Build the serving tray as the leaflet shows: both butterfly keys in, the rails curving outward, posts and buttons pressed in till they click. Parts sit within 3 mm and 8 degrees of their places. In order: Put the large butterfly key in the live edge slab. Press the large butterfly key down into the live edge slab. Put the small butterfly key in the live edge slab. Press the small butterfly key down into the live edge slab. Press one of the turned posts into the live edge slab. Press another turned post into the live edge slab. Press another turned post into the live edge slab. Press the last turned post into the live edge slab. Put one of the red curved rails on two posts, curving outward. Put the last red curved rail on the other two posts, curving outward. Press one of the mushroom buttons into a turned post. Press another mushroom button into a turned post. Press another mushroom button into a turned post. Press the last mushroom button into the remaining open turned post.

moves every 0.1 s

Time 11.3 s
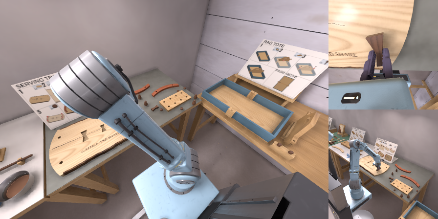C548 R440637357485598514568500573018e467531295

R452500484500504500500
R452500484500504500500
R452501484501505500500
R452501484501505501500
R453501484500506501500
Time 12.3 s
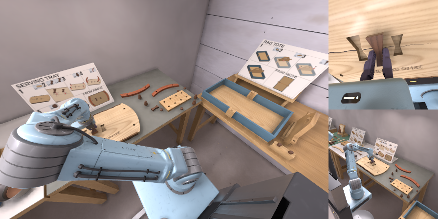C548 R394640342488598517582500558018e441553273

R492506497
R497502499
hold
hold
R492500494e495508492
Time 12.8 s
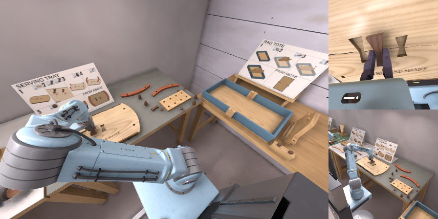C548 R391641341488598517582500557018e439555273

R483501488e491516485
R479503484501500499500e490518484
R480503486e491517486
R485503490e492515489
R491505493e493513492
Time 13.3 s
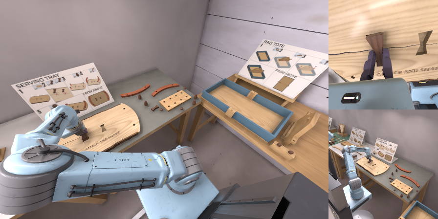C548 R382643334489598518582499557018e435564265

R496505498
R499505499
R500505500
R500506500
R500506501
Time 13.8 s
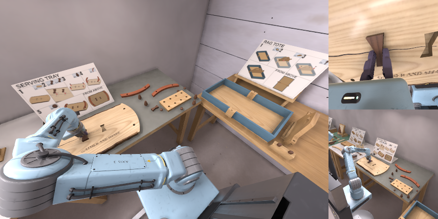C548 R381646333489598517582499557018e433567264

hold
hold
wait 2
R500500501500500500514
R500500501500500500508
R500500500
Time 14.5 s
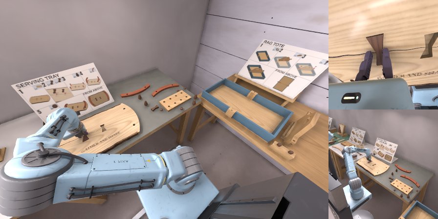C548 R381646334488598517582500557029e433567265

hold
R501496500
R501490500
R497491499
R490498496
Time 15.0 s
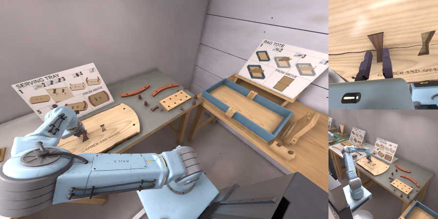C548 R381643334488598518582500557026e433565264

R488504496
R494507498
R499507500
R500507500
R500506500
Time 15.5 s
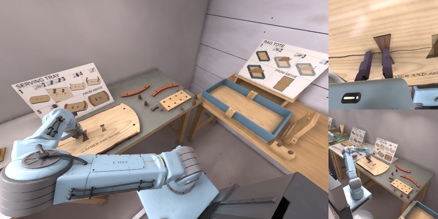C548 R378646333488598517582500557026e432569264

hold
hold
R503494501500496500500
R506484503500491500500
R513482507500482500500
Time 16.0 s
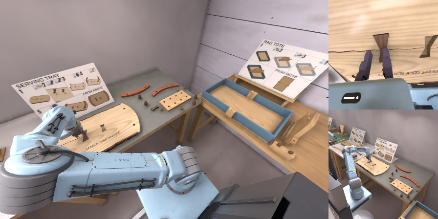C548 R380641334486598516576500565026e434565265

R519488510500473500500
R521492511500468501500
R522494511500467501500
R522496511500467500500
R523497511499467500504
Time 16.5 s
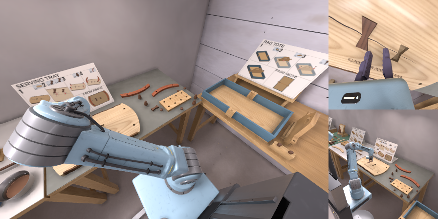C548 R392638340478597506525499597026e445548280

R524498511499467500500
R524499511499467499500
R523499511500468498497
R524499512500467498500
R525500512500467497500
